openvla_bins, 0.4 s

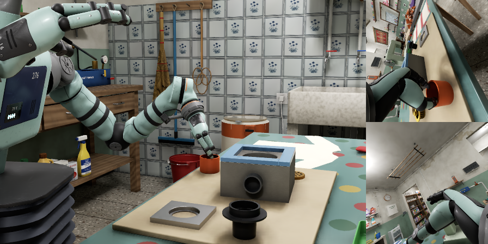R -109 -105 498, 56 -10 82, 76 -34 -55, 81, tips 13 -10 103, 18 89 104, 3 90 105. L 72 88 1133, 41 89 21, -16 -16 98, 14, tips 13 -21 104, 13 -57 104, 5 -37 62. Camera 326, -1 -99 -16

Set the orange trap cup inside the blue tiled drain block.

128 128 128 128 128 128 255 128 128 128 128 128 128 128 128 128 128 126 127 128 128 128 173 129 133 127 128 122 127 128 128 128
